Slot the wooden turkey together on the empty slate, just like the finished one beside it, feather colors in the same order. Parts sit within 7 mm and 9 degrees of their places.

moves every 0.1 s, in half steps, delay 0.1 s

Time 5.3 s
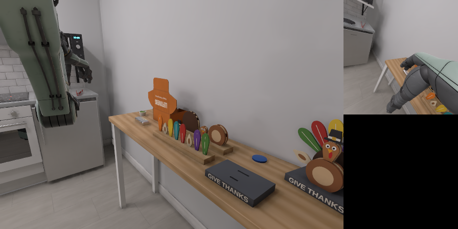C517 R384532485489597521531484594115t519487647i530625649m508626650r487548580e414540388

R545500507500508500500 B504500524
R547500507500510500500 B504500524
R547500509500510498500 B504500523
R547500509500510498500 B504500522
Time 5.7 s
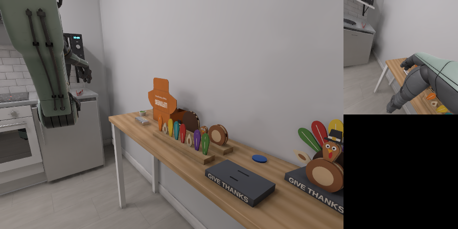C517 R383532485488597521531484594115t519487647i530625649m508626650r487548580e414541389

R547500507500510500500 B504500522
R547500507500510500500 B504500521
R545500507500508500500 B503500520
R543500507500508500500 B503500519
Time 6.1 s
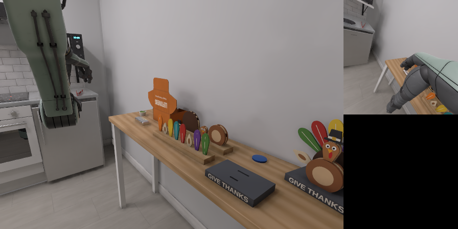C517 R384532485489597521531484594115t519487647i530625649m508626650r487548580e415542390

R539500506500508500500 B503500519
R537498506500508500500 B503500517
R537500506500508498500 B503500515
R537500506500508498500 B502500514
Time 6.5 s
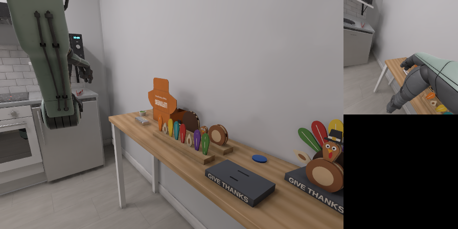C517 R385532485489597521532484593115t519487647i530625649m508626650r487548580e415543391

R533500507500506500500 B502500513
R529500505500504500500 B502500511
R527500505500504500500 B502500509
R525500505500506500500 B501500508
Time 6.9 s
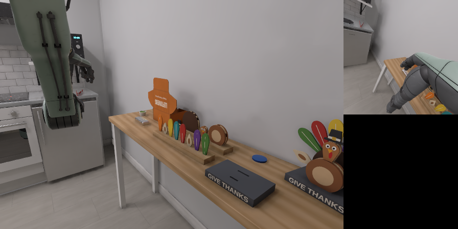C517 R386532486489597521532484593115t519487647i530625649m508626650r487548580e416543392

R521500504 B501500506
R516500502500502500500 B501500504
R512500503500502500500
R510500501
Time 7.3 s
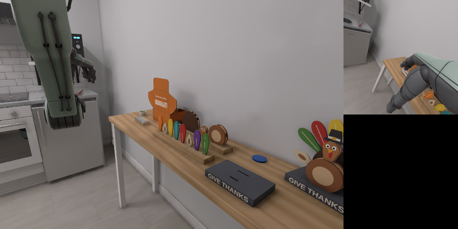C517 R388532486489597521533484593115t519487647i530625649m508626650r487548580e417543392

R508498501500502500500
R506498501
hold
hold
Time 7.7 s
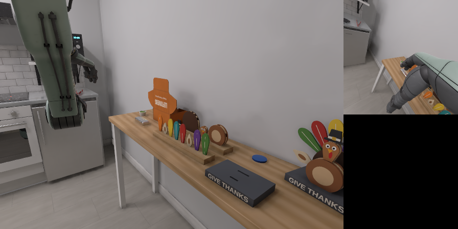C517 R390532487489597521534484593115t519487647i530625649m508626650r487548580e417543392

R513488505t500501500i500497501m500499500
R527480509t500504501i500493501m500496500
R552482517t500507501i500490501m500492500
R575490520498502498500t500510501i500489500m500490500
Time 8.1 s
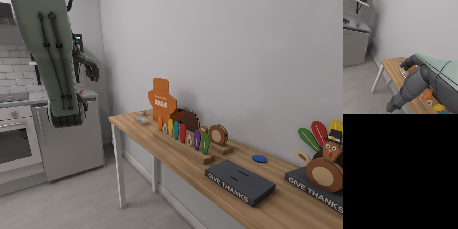C517 R393530488490597521534484592115t520488648i530622650m508624650r487548580e418543394

R591500520493506493500t500511500i500490499m500489500
R598508518489510489500t500511500i500490500m500489500
R598514514487512489500t500511500i500490500m500489500
R598518510487512487500t500511500i500490500m500489500
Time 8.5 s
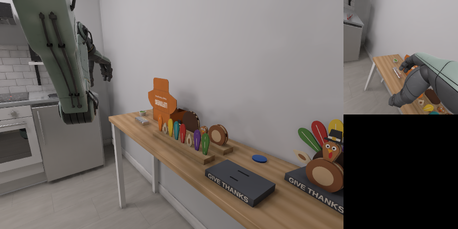C517 R412529492495599516538487592089t520501649i530608650m508611650r487548580e425541399

R599520507486512485500t500511500i500489500m500489500
R599520503486512485500t500511500i500489500m500489500
R599522501487512487500t500510500i500489500m500489500
R597524500487512487500t500510500i500489500m500489500
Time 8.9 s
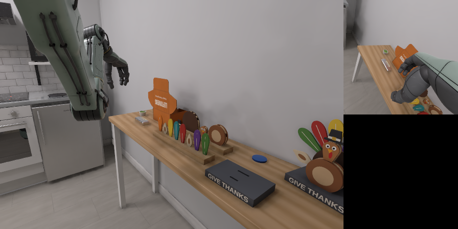C517 R434534494505600506545493589062t520515649i530594650m508597650r487548580e433540402

R596524496489514487500t500509500i500495500m500490500
R596524494488514485500t500508500i500496500m500495500
R598524492486512485500t500503500m500497500
R597524490487512487500t500499500
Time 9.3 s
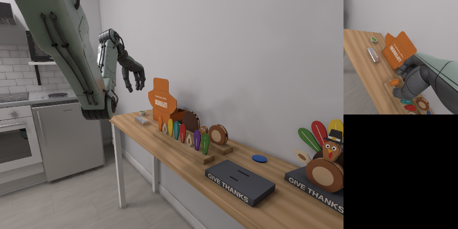C517 R456539493515599495553497585040t520526649i530585650m508585650r487548580e440540403

R597526490487512487500t500503499i500497499m500496499r500500499
R595528488486512485500t500501500i501500500m500499500r499500500
R595526486486512485500t500503500i500499500m500499500
R597526484487512487500t500501500i500501500m500501500
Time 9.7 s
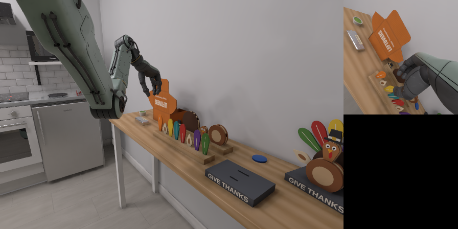C517 R481546489524595481561500579035t520528648i531583650m508583650r486548579e449539404

R597526482487512487500i500501500
R596526480489512487500r501500500
R594526480488510485500t500499500
R594528478486510485500
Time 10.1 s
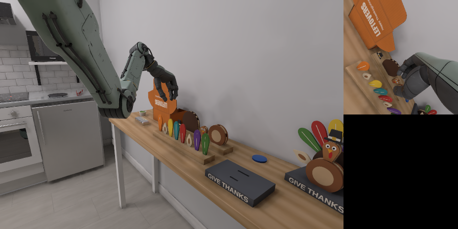C517 R503551485530590469569502573035t520529648i531584650m508583649r486548580e456539404

R594528476487512487500
R594526476487512487500
R594526474486512485500
R592528472488510485500
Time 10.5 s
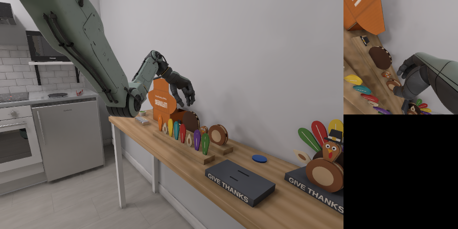C517 R524557479535583456575503566036t520528648i531584650m508583649r487548580e463537404

R591530470489510487500
R589532468489510487500
R583534467489510487500
R573536466491508489500
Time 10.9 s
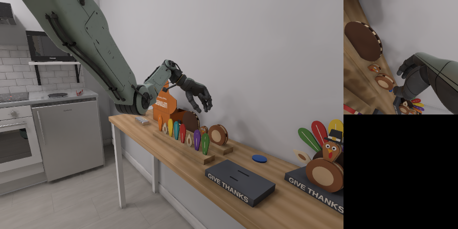C517 R542563473538575447580502560036t520528648i531584650m508583649r487548580e469535404

R551536472495504494500
R528532479
R511518489500500498500
R502506498
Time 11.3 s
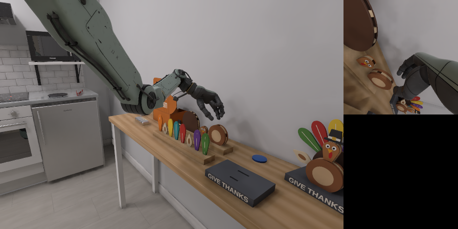C517 R555571466539571441583501556036t520528648i531584650m508583649r487548580e473536402

hold
hold
hold
hold
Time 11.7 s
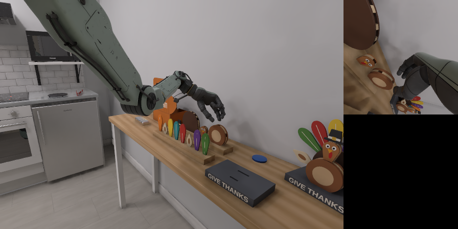C517 R555571466540571441583500556036t520528648i531584650m508583649r487548580e473535402

R502512502
R504526502502498500500
R508536495
R511542489
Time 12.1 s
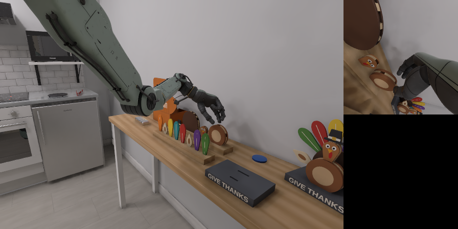C517 R556576466540571442582500557036t520528648i531584650m508583649r487548580e474536402

R510540485
R509534487
R503520494
hold
